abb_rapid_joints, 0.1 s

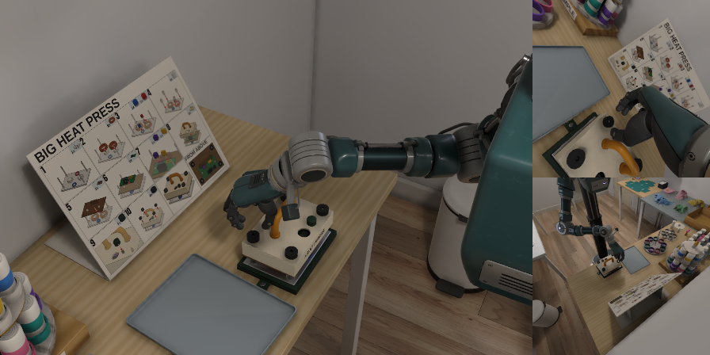R joints 15 32 -35 108 13 -68 21, 512 -127 128, 6 -16 -99, 95 31 1, 33, tips 15 23 125, 23 71 125, 6 71 125, -10 40 66, -21 39 60. Torso joints 843. Base. Camera 73 631 1024, 35 -66 -66, -88 -47 -1
MoveAbsJ [15.1,32.0,-35.4,108.2,13.0,-68.3,21.0], vmax, fine, tool0;
g_MoveTo 33.2;
Set_thumb [14.8,22.9,124.8];
Set_index [23.5,71.1,125.0];
Set_middle [6.2,71.1,125.0];
Set_ring [-9.9,40.2,66.3];
Set_little [-21.1,39.4,59.7];
Set_torso [842.9];
Set_base [0.0,0.0,0.0];

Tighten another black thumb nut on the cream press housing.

MoveAbsJ [14.5,31.7,-35.6,107.1,12.2,-66.8,21.2], vmax, fine, tool0;
g_MoveTo 33.6;
Set_thumb [15.0,22.9,124.9];
Set_middle [6.2,71.2,125.0];
Set_ring [-10.0,40.1,65.9];
Set_little [-21.7,39.4,59.3];
Set_base [-0.1,-0.1,0.0];
